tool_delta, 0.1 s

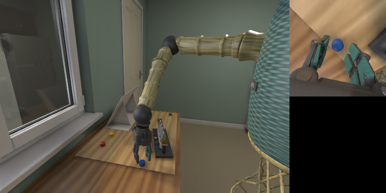R -7 502 616, 0 100 0, 94 0 33, 48. Base. Camera 563, 0 28 96, 100 -1 0

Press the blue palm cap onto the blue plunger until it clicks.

R500500513500500501500 B500500500
